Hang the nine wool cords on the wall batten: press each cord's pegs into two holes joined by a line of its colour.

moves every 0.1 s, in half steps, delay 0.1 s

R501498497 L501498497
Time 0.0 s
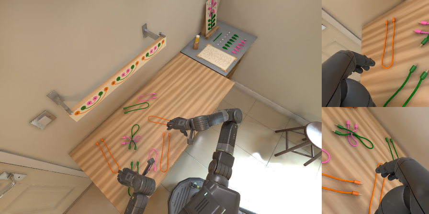C562 R518730331500600500408500540096t515488623i521606624m504606625r487607622l472604602e602721351 L455730270500600500592500461096t515512623i521394624m504394625r487393622l472396602e454697185

R503494496 L503494496
R503484496e505484497 L503482496e500502504
R504470495501500502500e512466494 L504468495501500502500e504498507
R504458495e520446490 L504458495e507488505
R504450495e523432488 L504450495e511476503
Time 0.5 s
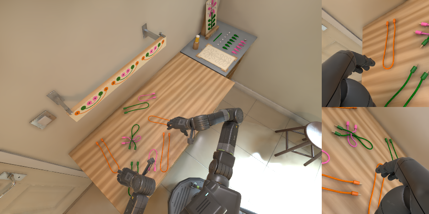C562 R519727331500600500408500540096t515488623i521606624m504606625r487607622l472604602e604717350 L455727270500600500592500460096t515512623i521394624m504394625r487393622l472396602e454696186

R503444496e524418485 L503446496e512474505
R499440498e525414483 L499442498e516470505
R499454498e520430487 L499454498e513472502
R501456497501500502500e519436488 L501458497501500502500e513470502
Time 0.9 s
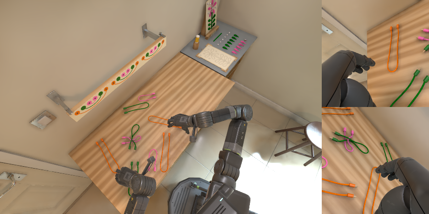C562 R519716331499600500408500540096t515488623i521606624m504606625r487607622l472604602e609701347 L456716269499600500592500460096t515512623i521394624m504394625r487393622l472396602e456691186

R501454497e520430487 L502454499e513466500
R501448497e519420485 L501448497e514462502
R501450497e515420485 L501450497e514462502
R499450498500500500500e513424486 L501454497e513464500
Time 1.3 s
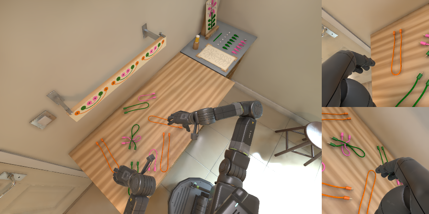C562 R519707331499600500408499540096t515488623i521606624m504606625r487607622l472604602e613686345 L456707269499600500592501460096t515512623i521394624m504394625r487393622l472396602e459684186

R499452498e511428487 L499456498e513464502
R499454498e510432488 L499454498e513466502
R499454498500500500500e509434491 L499454498e511466503
R498452496e508432489 L499452498e511466503
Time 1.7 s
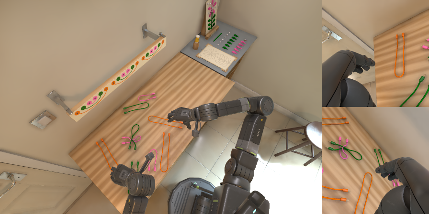C562 R519698331499600500408499540096t515488623i521606624m504606625r487607622l472604602e615671342 L456698269499600500592501460096t515512623i521394624m504394625r487393622l472396602e461677187

R500456496e507438492 L498458496499500498500e509468504
R499454498e507438492 L498458496e509470504
R499454498e505438493 L499454498e509468504
R499452498e504434491 L499452498e508468507
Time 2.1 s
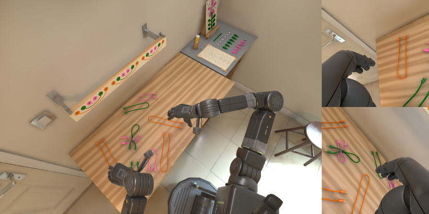C562 R519689331499600500408500540096t515488623i521606624m504606625r487607622l472604602e617657340 L456689269500600500592500460096t515512623i521394624m504394625r487393622l472396602e463670187

R499456498e503438494 L499456498e508472507
R499462498500500500500e503444496 L499464498e505478506
R499474498e501460497 L499476498e505490509
R499484498 Le503508510
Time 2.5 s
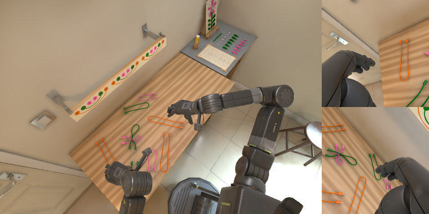C562 R519681331500600500408500540096t515488623i521606624m504606625r487607622l472604602e618644338 L455680270500600500592500460096t515512623i521394624m504394625r487393622l472396602e465664188

R499494498
R498496496500500500500
hold
hold
